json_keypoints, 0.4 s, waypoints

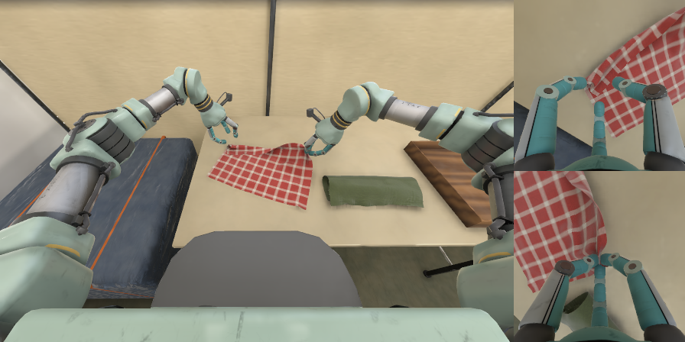R 584 -203 75, 16 34 -93, 37 -89 -26, 3, tips 0 -9 147, 8 5 147, -8 6 147. L 662 114 85, 12 -38 -92, -30 -89 33, 44, tips 0 30 147, 26 -15 147, -26 -15 147. Base. Head 0 50. Camera 104 0 528, 64 0 -77, 0 -100 0
{"right": {"points": [564.3, -243.0, 186.4, 579.5, -192.5, 78.0, 587.8, -212.8, 72.1], "thumb": [0.0, -8.6, 147.2], "index": [8.4, 4.6, 147.2], "middle": [-8.0, 5.7, 147.3]}, "left": {"points": [647.8, 159.3, 195.4, 652.4, 84.8, 96.0, 672.0, 142.3, 74.7], "thumb": [0.0, 30.4, 146.6], "index": [25.9, -15.2, 146.9], "middle": [-26.0, -15.2, 147.0]}, "base": [0.0, 0.0, 0.000], "head": [-0.001, 0.871]}

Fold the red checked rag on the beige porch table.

{"right": {"points": [564.1, -242.9, 186.3, 580.1, -194.0, 77.4, 587.5, -211.8, 72.3], "thumb": [0.0, 4.5, 139.8], "index": [-8.1, -4.4, 137.1], "middle": [7.7, -4.9, 137.1]}, "left": {"points": [585.5, 94.4, 196.6, 613.6, 30.3, 93.9, 600.5, 89.8, 73.3], "thumb": [0.0, 30.3, 146.5], "index": [26.5, -15.2, 146.7], "middle": [-25.9, -15.2, 147.0]}, "base": [0.0, 0.3, 0.000], "head": [-0.010, 0.868]}
